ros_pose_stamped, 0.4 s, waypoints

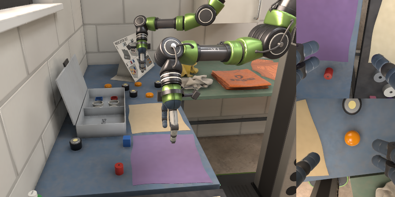R 608 -309 185, 0 0 -100, -5 -100 0, 68, tips 0 -43 145, 12 42 147, -12 42 147. L 560 381 191, 0 0 -100, -1 100 0, 68, tips 0 43 145, 12 -42 146, -12 -42 146. Base. Camera 677 1035 594, -7 -91 -41, -100 8 -1
right_pose: {position: {x: 0.6083, y: -0.3088, z: 0.1850}, orientation: {x: -1.000, y: 0.024, z: 0.001, w: 0.001}}
right_gripper: {position: 0.0678}
right_thumb: {thumb_x: 0.0000, thumb_y: -0.0429, thumb_z: 0.1453}
right_index: {index_x: 0.0115, index_y: 0.0420, index_z: 0.1466}
right_middle: {middle_x: -0.0115, middle_y: 0.0420, middle_z: 0.1466}
left_pose: {position: {x: 0.5604, y: 0.3807, z: 0.1909}, orientation: {x: 0.003, y: -1.000, z: -0.002, w: 0.002}}
left_gripper: {position: 0.0681}
left_thumb: {thumb_x: 0.0000, thumb_y: 0.0432, thumb_z: 0.1451}
left_index: {index_x: 0.0115, index_y: -0.0421, index_z: 0.1464}
left_middle: {middle_x: -0.0115, middle_y: -0.0421, middle_z: 0.1464}
base: {forward: 0.0000, left: 0.0000, turn_left: 0.000}

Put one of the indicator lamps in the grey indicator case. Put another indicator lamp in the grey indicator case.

right_pose: {position: {x: 0.6241, y: -0.3218, z: 0.1774}, orientation: {x: -0.963, y: 0.268, z: 0.001, w: 0.002}}
right_gripper: {position: 0.0683}
right_thumb: {thumb_x: 0.0000, thumb_y: -0.0432, thumb_z: 0.1453}
right_index: {index_x: 0.0115, index_y: 0.0424, index_z: 0.1466}
right_middle: {middle_x: -0.0115, middle_y: 0.0424, middle_z: 0.1466}
left_pose: {position: {x: 0.5961, y: 0.3161, z: 0.1916}, orientation: {x: -0.233, y: -0.972, z: 0.001, w: 0.001}}
left_gripper: {position: 0.0685}
left_thumb: {thumb_x: 0.0000, thumb_y: 0.0435, thumb_z: 0.1451}
left_index: {index_x: 0.0115, index_y: -0.0427, index_z: 0.1465}
left_middle: {middle_x: -0.0115, middle_y: -0.0427, middle_z: 0.1465}
